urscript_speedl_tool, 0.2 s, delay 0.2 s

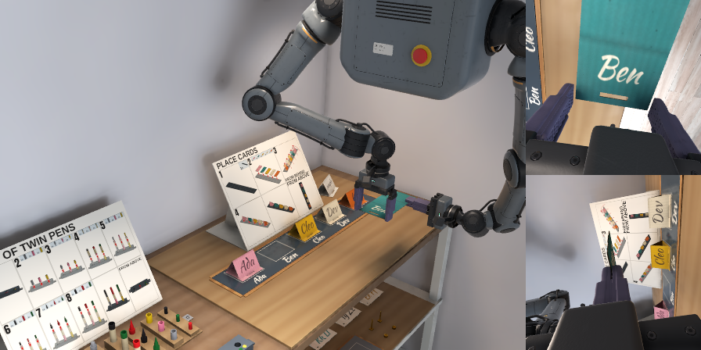R 468 821 1592, -76 0 65, 0 100 0, 0. L 337 809 1508, 0 100 0, 76 0 -65, 94. Base. Camera 1004, 0 42 91, 100 -1 0

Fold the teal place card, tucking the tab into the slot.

speedl(in_tool([0.025, -0.007, -0.001, 0.00, 0.00, 0.00]), a=5) # right
rq_move(255) # right
speedl(in_tool([0.000, 0.000, 0.000, 0.00, 0.00, 0.00]), a=5) # left
rq_move(0) # left
set_base([0.000, 0.000, 0.00])
